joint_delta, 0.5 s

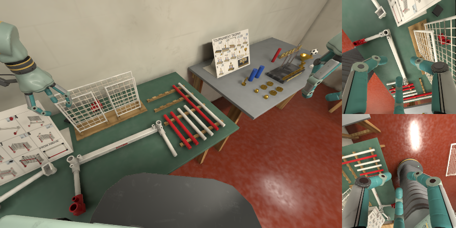R joints 130 59 -102 107 -113 134 6, 408 -330 484, 0 0 -100, -99 10 0, 40, tips 0 -28 147, 25 14 147, -24 14 147. L joints 78 71 -61 98 -144 138 18, 437 465 331, -1 0 -100, 71 70 -1, 58, tips 0 37 147, 32 -19 147, -33 -18 147. Torso joints 408. Base. Head 5 49. Camera 106 7 709, 65 6 -76, 9 -100 0

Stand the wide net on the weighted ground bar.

R503502502507501502504501t500500500i500500500m500500500 L498506503505503499501499t500500500i500500500m500500500 B519492424
